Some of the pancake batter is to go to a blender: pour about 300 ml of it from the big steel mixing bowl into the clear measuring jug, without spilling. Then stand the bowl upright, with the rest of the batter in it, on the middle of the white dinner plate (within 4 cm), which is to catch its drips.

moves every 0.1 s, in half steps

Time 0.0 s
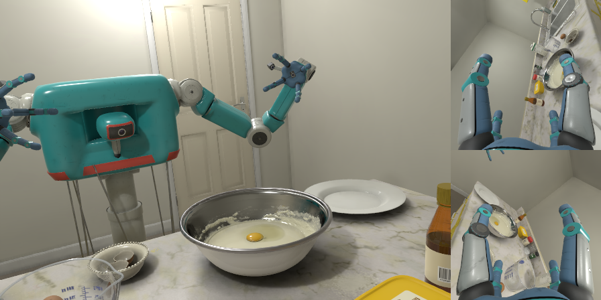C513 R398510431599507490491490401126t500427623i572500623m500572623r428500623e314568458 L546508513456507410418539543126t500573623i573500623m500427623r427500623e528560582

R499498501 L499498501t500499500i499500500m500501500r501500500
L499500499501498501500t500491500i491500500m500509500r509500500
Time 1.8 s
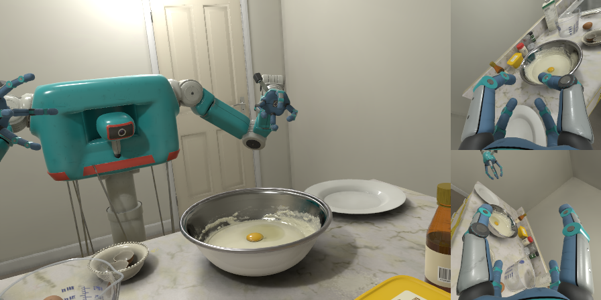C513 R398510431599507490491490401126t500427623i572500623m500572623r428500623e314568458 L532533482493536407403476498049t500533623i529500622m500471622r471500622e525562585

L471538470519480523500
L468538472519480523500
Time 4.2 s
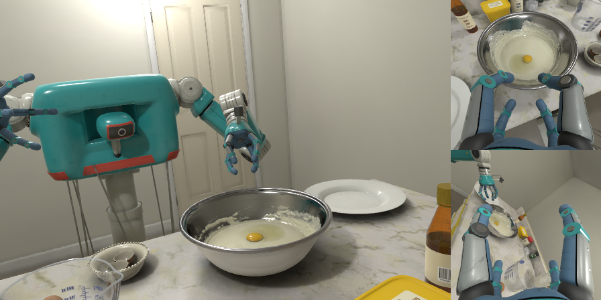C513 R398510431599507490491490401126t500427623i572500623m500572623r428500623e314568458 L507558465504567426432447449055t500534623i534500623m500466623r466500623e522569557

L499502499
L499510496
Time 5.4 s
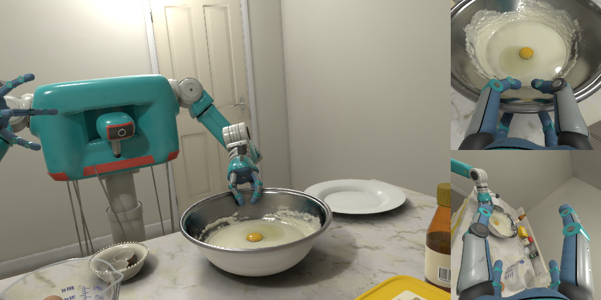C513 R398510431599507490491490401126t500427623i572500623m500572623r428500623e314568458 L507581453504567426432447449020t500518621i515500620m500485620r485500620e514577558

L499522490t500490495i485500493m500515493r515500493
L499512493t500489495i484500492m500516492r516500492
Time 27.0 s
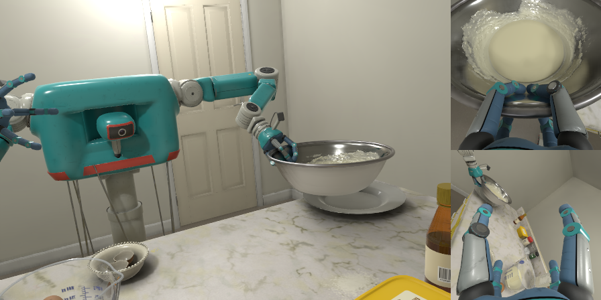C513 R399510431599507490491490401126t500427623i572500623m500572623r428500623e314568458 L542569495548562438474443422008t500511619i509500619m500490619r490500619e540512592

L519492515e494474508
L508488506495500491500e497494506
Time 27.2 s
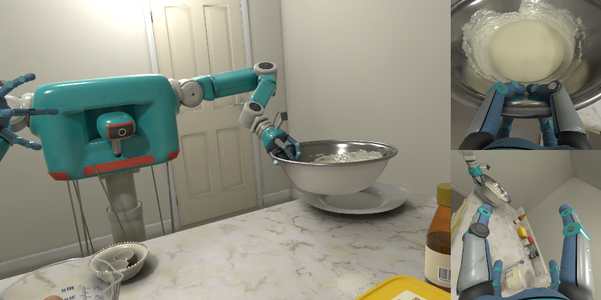C513 R399510431599507490491490401126t500427623i572500623m500572623r428500623e314568458 L544569496548562438474443422008t500511619i509500619m500490619r490500619e540507593

L500490503e499508501
L497490500492500491500e501512501
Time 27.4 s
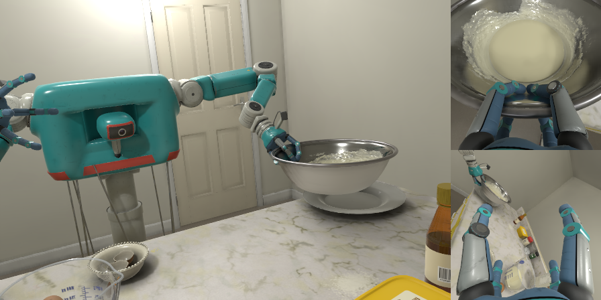C513 R399510431599507490491490401126t500427623i572500623m500572623r428500623e314568458 L544569496548562438473443422008t500511619i509500619m500490619r490500619e540507592

L499492501492500491500e501512504
Le501512504
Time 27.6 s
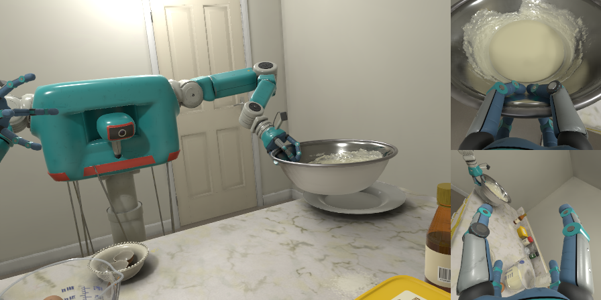C513 R399510431599507490491490401126t500427623i572500623m500572623r428500623e314568458 L544569496549562438473444422008t500511619i509500619m500490619r490500619e540507592

Le501510504
Le501512504
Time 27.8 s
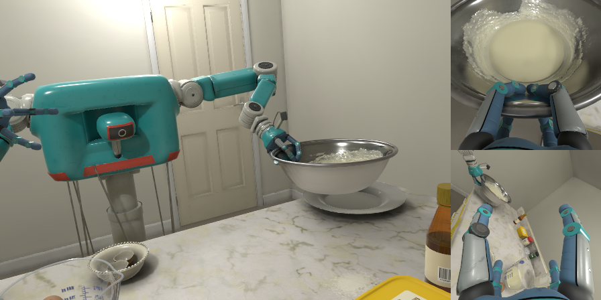C513 R399510431599507490491490401126t500427623i572500623m500572623r428500623e314568457 L544569496549562438473444422008t500511619i509500619m500490619r490500619e540507592

Le501512504
Le501512504
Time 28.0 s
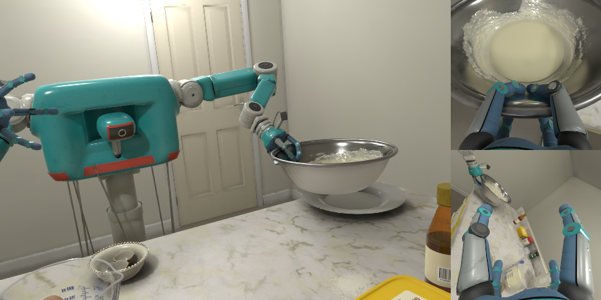C513 R399510431599507490491490401126t500427623i572500623m500572623r428500623e314568458 L544569496549562438473444422008t500511619i509500619m500490619r490500619e540507592

Le501512504
L499492501e501508504
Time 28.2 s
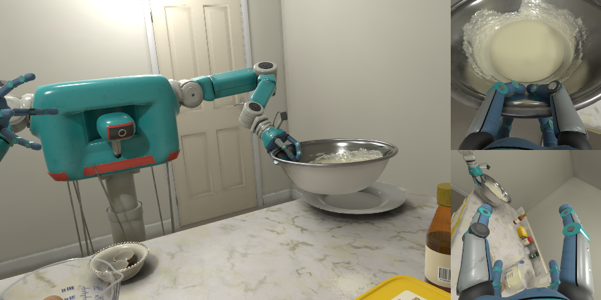C513 R399510431599507490491490401126t500427623i572500623m500572623r428500623e314568458 L544569496549562438473444422008t500511619i509500619m500490619r490500619e540507592

L503490503e501502504
L508490506493500493500e498492504
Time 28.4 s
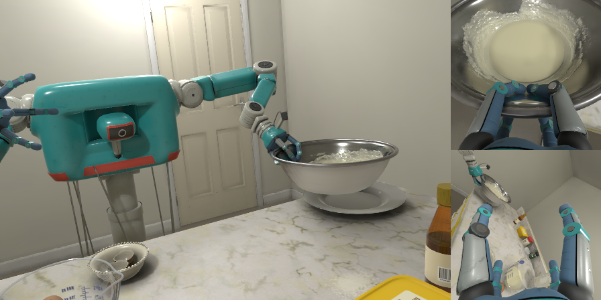C513 R399510431599507490491490401126t500427623i572500623m500572623r428500623e314568457 L545569497549562438473444422008t500511619i509500619m500490619r490500619e540506592

Re501500501 L515490510e497488506
Re500504500 L521494513e496480507
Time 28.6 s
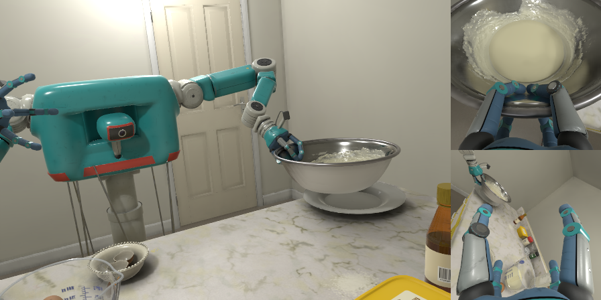C513 R399510431599507490491490401126t500427623i572500623m500572623r428500623e314568457 L547569498549562439473444422007t500511619i509500619m500490619r490500619e539503593

L529494516e496470504
Re500496503 L533498518e493476507
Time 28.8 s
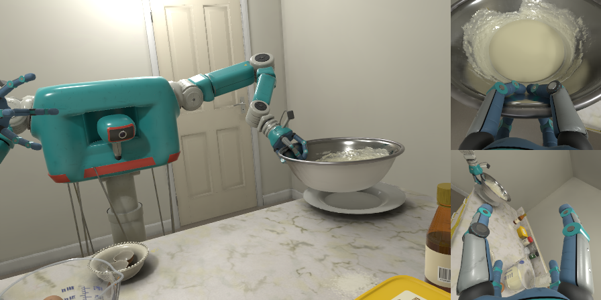C513 R399510431599507490491490401126t500427623i572500623m500572623r428500623e314569456 L551570500549563439473444421007t500510619i509500619m500490619r490500619e538499593

Re497494511 L535502519e497504520
Re498494516 L539502521e499530537
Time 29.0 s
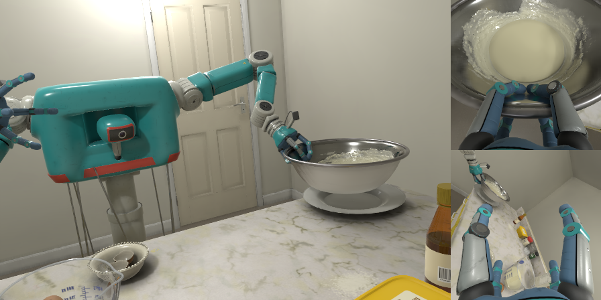C513 R399510431599507490491490401126t500427623i572500623m500572623r428500623e314568456 L555571501548564440473445421007t500510619i509500619m500490619r490500619e537497593

Re500500514 L539516526e497556544
Re500498511 L535520522e497568544
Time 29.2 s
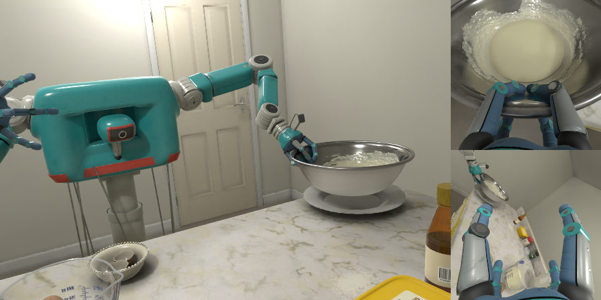C513 R399510431599507490491490401126t500427623i572500623m500572623r428500623e314569457 L559574504548564440474445421007t500511619i509500619m500490619r490500619e536500597

Re500498511 L519524512e498580538
Re500498511 L506528506e496584531
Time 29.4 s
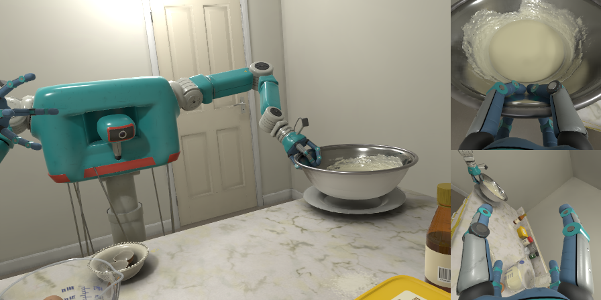C513 R399510431599507490491490401126t500427623i572500623m500572623r428500623e314569457 L561577505549563440474445421008t500511619i509500619m500490619r490500619e536506600

Re500498511 L497526503e494580525
Re500498511 L496518501e491568520
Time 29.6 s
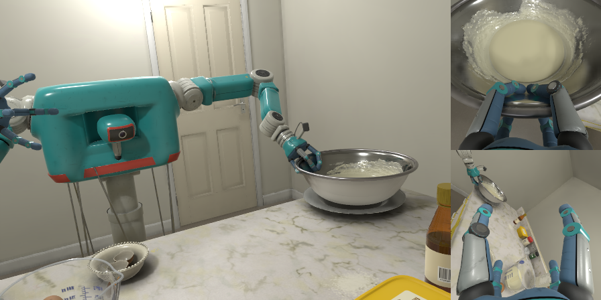C513 R399510431599507490491490401126t500427623i572500623m500572623r428500623e314569456 L561581505548564440474445421008t500511619i509500619m500490619r490500619e536514602

Re500498511 L494510500e491552514
Re500498511 L494502500e493538510
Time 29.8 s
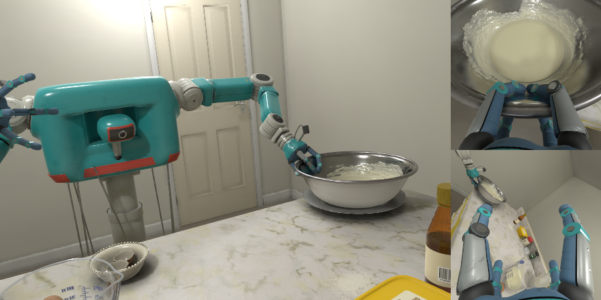C513 R399510431599507490491490401126t500427623i572500623m500572623r428500623e314569456 L561582505548563440474445421007t500510619i509500619m500490619r490500619e535518603

Re500498511 L496498501489500491500e494526508
Re500498511
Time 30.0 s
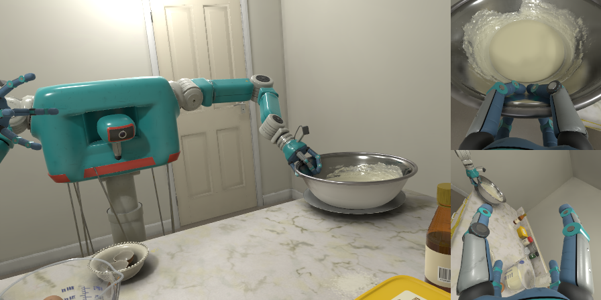C513 R399510431599507490491490401126t500427623i572500623m500572623r428500623e314569456 L561582505548563439473445421008t500511619i509500619m500490619r490500619e535519604

Le496512507
Le504478493
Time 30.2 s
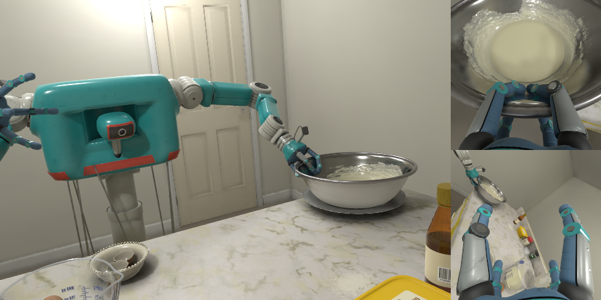C513 R399510432599507490491490401126t500427623i572500623m500572623r428500623e314568458 L561582505549562439473444422007t500510619i509500619m500490619r490500619e533526606

Le513456485
Le513456485
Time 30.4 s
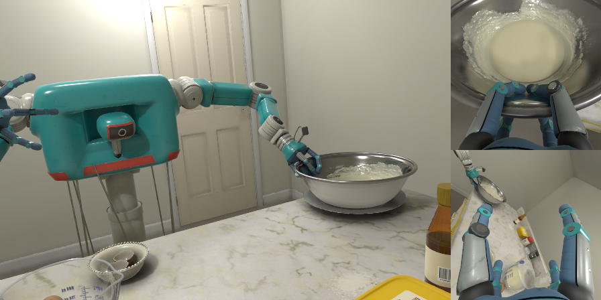C513 R399510431599507490491490401126t500427623i572500623m500572623r428500623e314568458 L561582505549562439473444422007t500510619i509500619m500490619r490500619e533526606

Le513456485
L494490500e515458483
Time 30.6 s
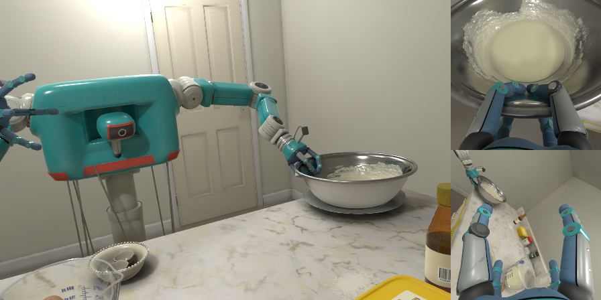C513 R399510431599507490491490401126t500427623i572500623m500572623r428500623e314568458 L561582505549562439473444422007t500510619i509500619m500490619r490500619e533526606

Le515458483
Le515458483
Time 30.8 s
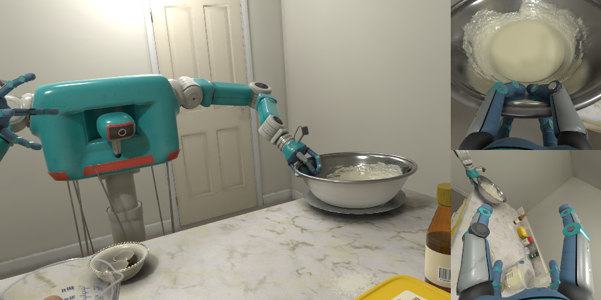C513 R399510431599507490491490401126t500427623i572500623m500572623r428500623e314568458 L561582505549562439473444422007t500510619i509500619m500490619r490500619e533526606

Le515458483
Le515458483
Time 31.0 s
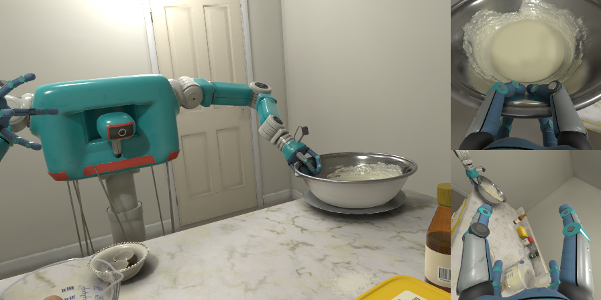C513 R399510431599507490491490401126t500427623i572500623m500572623r428500623e314568458 L561582505549562439473444422007t500510619i509500619m500490619r490500619e533526606

Le515458483
Le515458483
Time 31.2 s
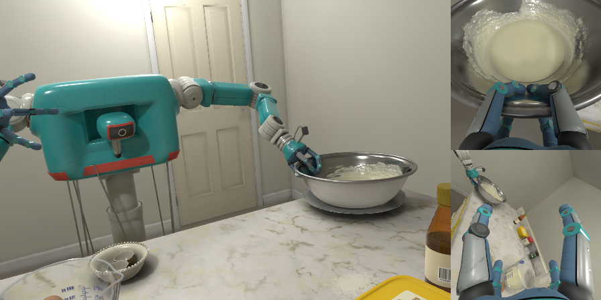C513 R399510431599507490491490401126t500427623i572500623m500572623r428500623e314568458 L561582505549562439473444422007t500510619i509500619m500490619r490500619e533526606

Le515458483
L496494498e515464483
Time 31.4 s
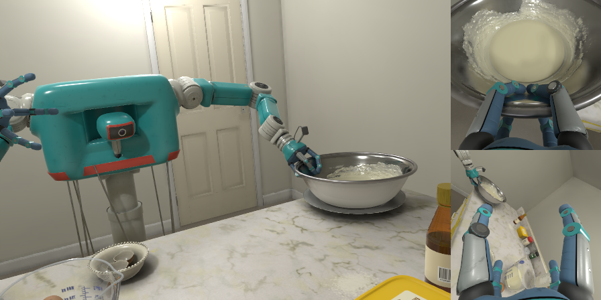C513 R399510431599507490491490401126t500427623i572500623m500572623r428500623e314568458 L561582505549562439473444422007t500510619i509500619m500490619r490500619e533526606

L496498498e513470485
Le512472483
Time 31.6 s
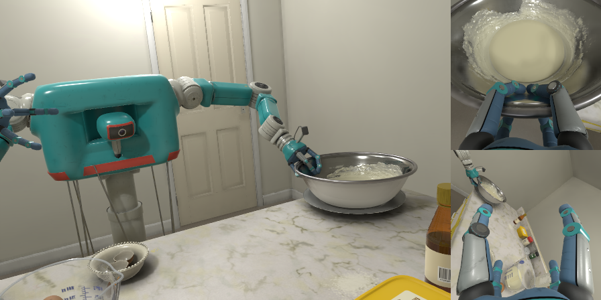C513 R399510431599507490491490401126t500427623i572500623m500572623r428500623e314568458 L561582505549562439473444422007t500510619i509500619m500490619r490500619e533526606

Re500500500 L494500497e512478483
Re500500500 Le512478483
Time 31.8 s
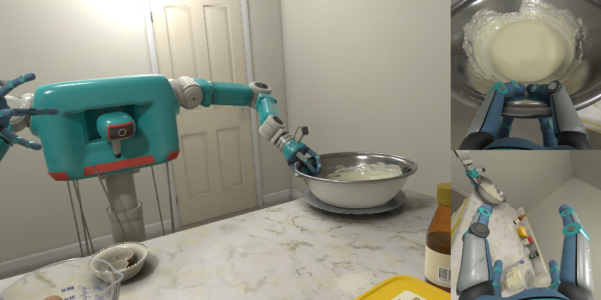C513 R399510431599507490491490401126t500427623i572500623m500572623r428500623e314568458 L561582505549562439473444422007t500510619i509500619m500490619r490500619e533526606

Re500500500 Le512478483
Re500500500 Lt500484488m499528475e512478483
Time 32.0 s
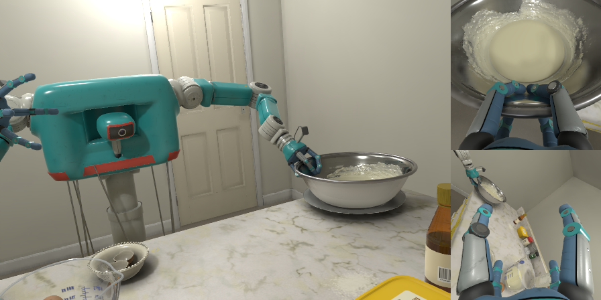C513 R399510431599507490491490401126t500427623i572500623m500572623r428500623e314568458 L561582505549562439473444422007t500510619i509500619m500490619r490500619e533526606

Re500500500 Le512478483
Re500500500 Le512478483
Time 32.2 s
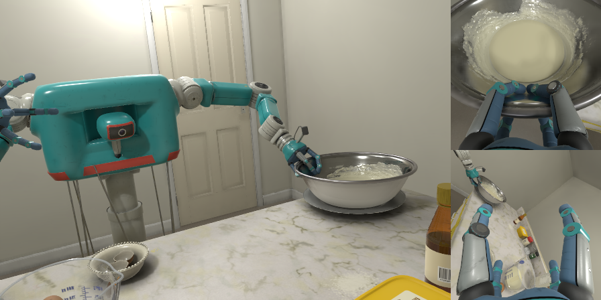C513 R399510431599507490491490401126t500427623i572500623m500572623r428500623e314568458 L561582505549562439473444422008t500511619i509500619m500490619r490500619e533526606

Re500500500 Le512478483
Re500500500 Le512478483
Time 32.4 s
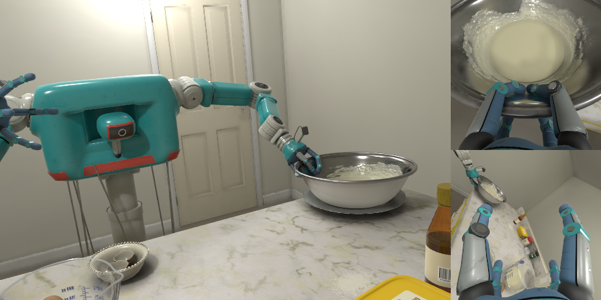C513 R399510431599507490491490401126t500427623i572500623m500572623r428500623e314568458 L561582505549562439473444422008t500511619i509500619m500490619r490500619e533526606

L496504496500500500500t500485489i475500478m499526478r526500479e512480483
Lt500493496i487500492m499513492r513500492
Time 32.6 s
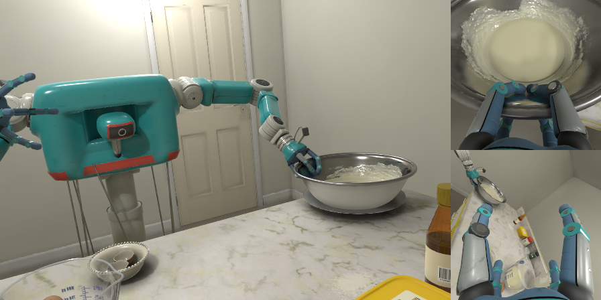C513 R398510432599507490491490401126t500427623i572500623m500572623r428500623e314568458 L561583504548564440474446420007t500510619i509500619m500490619r490500619e534523604

Lt500501500i501500500m500499500r499500500
Lt500502500i502500500m500498500r498500500
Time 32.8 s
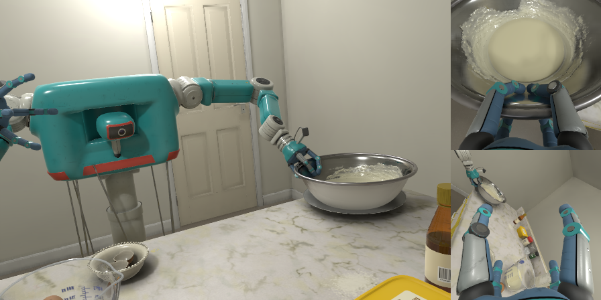C513 R398510431599507490491490401126t500427623i572500623m500572623r428500623e314568458 L561583504548564440474445421008t500511619i510500619m500490619r490500619e535522603

Lt500503500i503500500m500497500r497500500
L498500504t500504500i504500500m500496500r496500500
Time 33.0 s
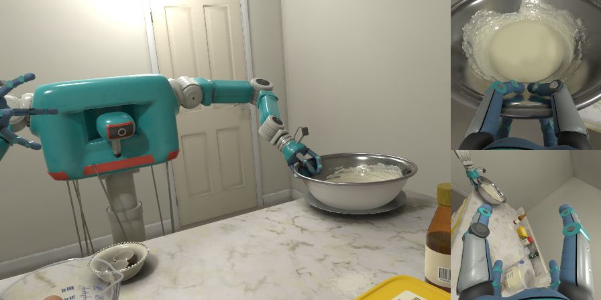C513 R398510431599507490491490401126t500427623i572500623m500572623r428500623e314568458 L561583504549562439473444422013t500513619i512500619m500487619r487500619e535522604

Lt500508502i509500502m500492502r492500502
Lt500508503i512500503m500491503r491500503
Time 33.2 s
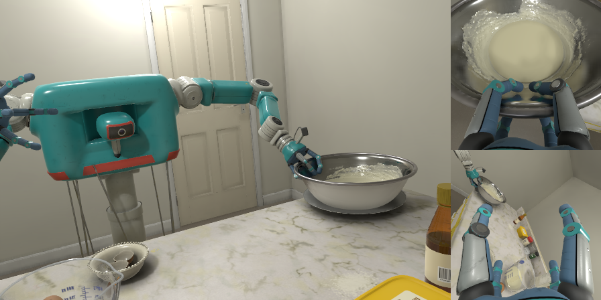C513 R398510431599507490491490401126t500427623i572500623m500572623r428500623e314568458 L561583504549562439473444422021t500518620i516500620m500483620r483500620e534523604

Lt500507503i513500503m500492503r492500503
Lt500505502i507500502m500494502r494500502
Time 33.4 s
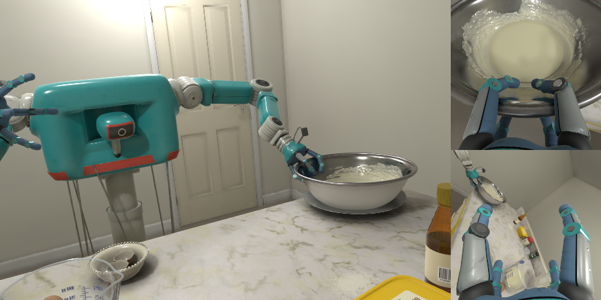C513 R398510431599507490491490401126t500427623i572500623m500572623r428500623e314568458 L561583504549562439473444422030t500522622i524500622m500479622r479500622e534523604

Lt500505501i504500501m500495501r495500501
L499494501t500512501i510500501m500488501r488500501
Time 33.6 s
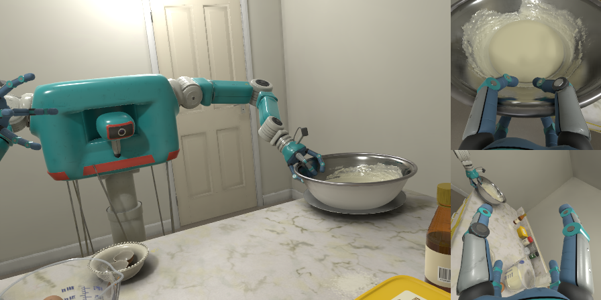C513 R398510431599507490491490401126t500427623i572500623m500572623r428500623e314568458 L561583504549562439473444422035t500525623i526500623m500476622r476500622e534523604

L497490506t500519501i518500501m500480501r481500501e496504504
L494484508t500520501i520500501m500479501r479500501e493504513
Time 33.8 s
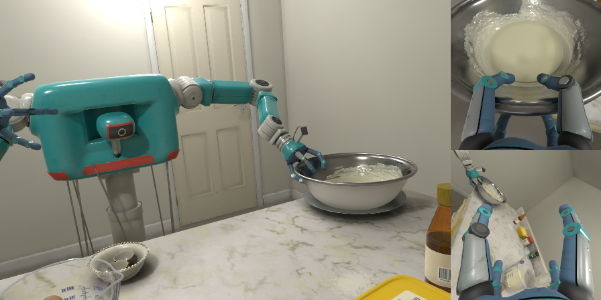C513 R398510431599507490491490401126t500427623i572500623m500572623r428500623e314568458 L560582505549562439473444422058t500536623i535500624m500465623r465500623e534523605

L491478511t500514500i515500500e490504518
L491468514e487502524
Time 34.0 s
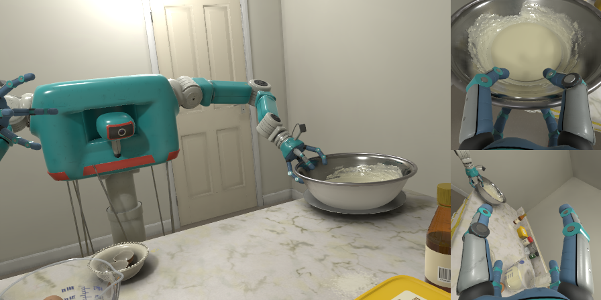C513 R398510431599507490491490401126t500427623i572500623m500572623r428500623e314568458 L559579506549562439473444422076t500545624i545500624m500456624r456500624e533523607

L488458517e484500526
L484452521e482494531
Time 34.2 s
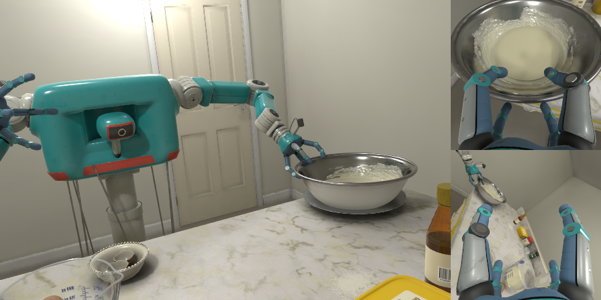C513 R398510431599507490491490401126t500427623i572500623m500572623r428500623e314568458 L558575508549562439473444422079t500547623i547500623m500454623r454500624e531523610

L481442524e482480531
L481438526
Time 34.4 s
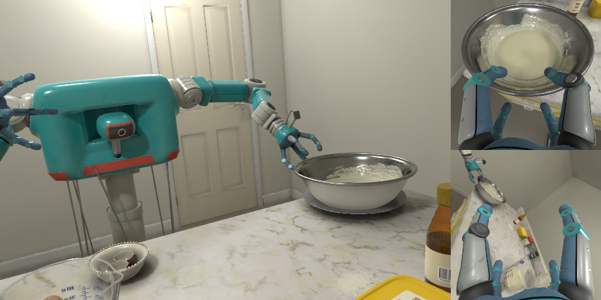C513 R398510431599507490491490401126t500427623i572500623m500572623r428500623e314568458 L556569510549562439473444422080t500547623i547500623m500454623r454500624e529521613

L480438525
L482444522
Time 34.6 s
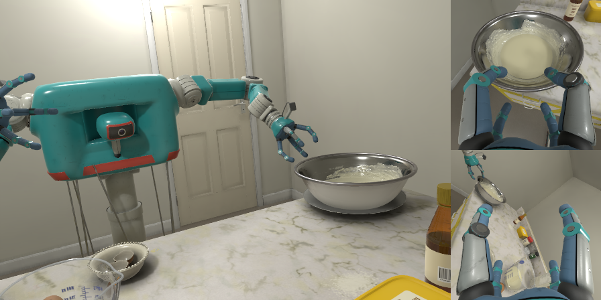C513 R398510431599507490491490401126t500427623i572500623m500572623r428500623e314568458 L554562513549562439473444422080t500547623i547500623m500454623r454500624e527518617

L485450519e480508525
L488460517e483514519
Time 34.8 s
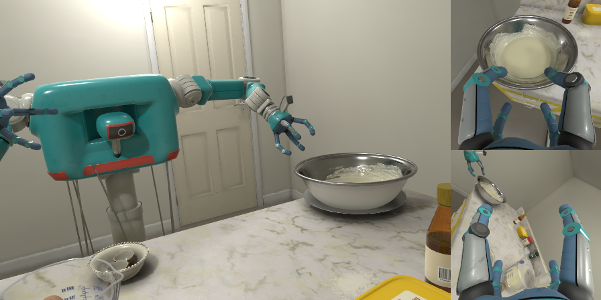C513 R398510431599507490491490401126t500427623i572500623m500572623r428500623e314568458 L552558515549562439473444422080t500547623i547500623m500454623r454500624e525518619

L488466514
L493476510
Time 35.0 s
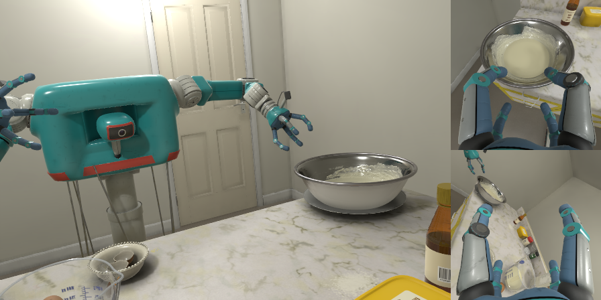C513 R398510432599507490491490401126t500427623i572500623m500572623r428500623e314568458 L552555516549562439473444422080t500547623i547500623m500454623r454500624e523519621

L496484507e493510507
L498490504e496514501
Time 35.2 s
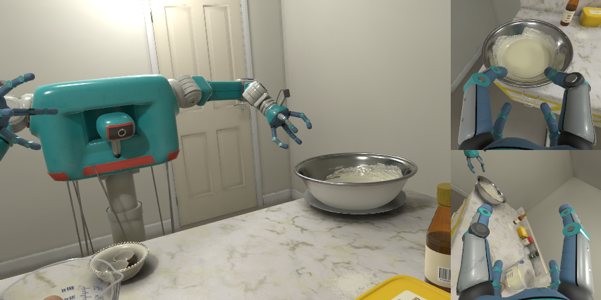C513 R398510431599507490491490401126t500427623i572500623m500572623r428500623e314568458 L551553517549562439473444422080t500547623i547500623m500454623r454500624e523520622

hold
hold
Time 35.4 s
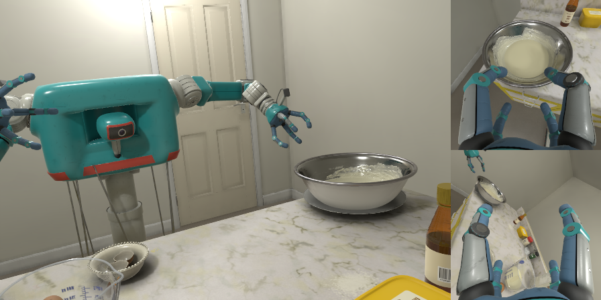C513 R398510431599507490491490401126t500427623i572500623m500572623r428500623e314568458 L551553517549562439473444422080t500547623i547500623m500454623r454500624e522521622

hold
hold
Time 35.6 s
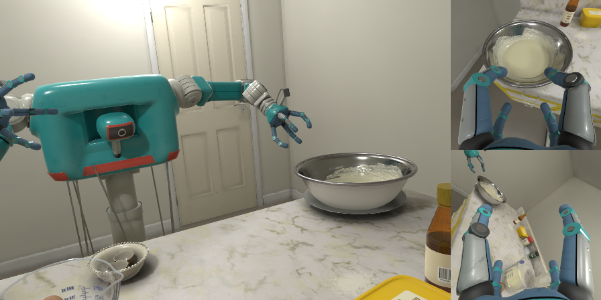C513 R398510431599507490491490401126t500427623i572500623m500572623r428500623e314568458 L551553517549562439473444422080t500547623i547500623m500454623r454500624e522521622

hold
L501502501
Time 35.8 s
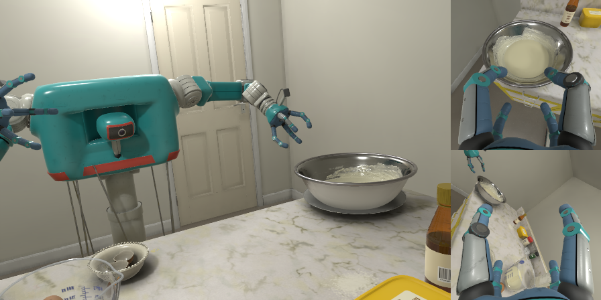C513 R398510431599507490491490401126t500427623i572500623m500572623r428500623e314568458 L551553517549562439473444422080t500547623i547500623m500454623r454500624e522521622

hold
hold
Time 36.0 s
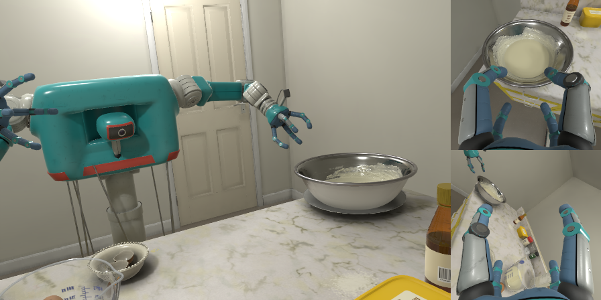C513 R398510431599507490491490401126t500427623i572500623m500572623r428500623e314568458 L551554517549562439473444422080t500547623i547500623m500454623r454500624e522521622

L500498503
hold
